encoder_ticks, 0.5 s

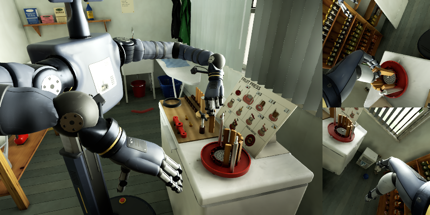R joints -2 109 -2 128 97 -39 10, 431 -311 326, 0 0 -100, 87 50 0, 96, tips 15 -12 123, 21 106 124, 4 106 125, -13 107 122, -28 104 102. L joints 73 59 -77 102 108 -61 -62, 503 195 243, 17 -2 -99, 8 100 -1, 5, tips 15 -38 124, 23 -58 125, 6 -57 125, -10 -43 56, -22 -42 51. Torso joints 840. Base. Camera 579 -576 667, -33 82 -46, 93 35 -5
2029,3289,2021,3504,3148,1607,2162,96,15,-12,123,21,106,124,4,106,125,-13,107,122,-28,104,102,2881,2718,1167,3212,3277,1352,1341,5,15,-38,124,23,-58,125,6,-57,125,-10,-43,56,-22,-42,51,840,0,0,2048

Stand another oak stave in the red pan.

2031,3289,2019,3506,3148,1607,2163,96,15,-12,123,21,106,124,4,106,125,-13,107,122,-28,104,102,2845,2475,1154,2954,3301,1273,1095,0,15,-52,119,22,-51,123,5,-50,121,-10,-43,56,-21,-41,52,839,0,0,2048
